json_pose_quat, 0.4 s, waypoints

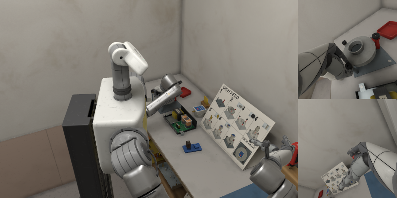R 579 -106 435, -7 97 -24, 99 4 -12, 104, tips 9 -10 133, 25 112 135, 7 113 135, -11 113 131. L 236 695 92, 2 0 -100, 52 -86 1, 12, tips 15 -31 134, 16 -71 136, 7 -47 80, -11 -43 71. Base. Camera 145 -897 1165, 0 83 -55, 100 -3 -4
{"right": {"position": [0.579, -0.106, 0.435], "rotation": [0.476, -0.570, -0.541, -0.394], "gripper": 0.104, "thumb": [0.009, -0.010, 0.133], "index": [0.025, 0.112, 0.135], "middle": [0.007, 0.113, 0.135], "ring": [-0.011, 0.113, 0.131]}, "left": {"position": [0.236, 0.695, 0.092], "rotation": [0.002, 0.963, 0.268, 0.009], "gripper": 0.012, "thumb": [0.015, -0.031, 0.134], "index": [0.016, -0.071, 0.136], "middle": [0.007, -0.047, 0.080], "ring": [-0.011, -0.043, 0.071]}, "base": [0.000, 0.000, 0.000]}

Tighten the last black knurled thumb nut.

{"right": {"position": [0.578, -0.105, 0.436], "rotation": [0.476, -0.570, -0.542, -0.394]}, "left": {"rotation": [0.002, 0.980, 0.197, 0.001], "gripper": 0.000, "thumb": [0.016, -0.046, 0.130], "index": [0.018, -0.054, 0.131], "middle": [0.007, -0.047, 0.076], "ring": [-0.011, -0.043, 0.068]}}
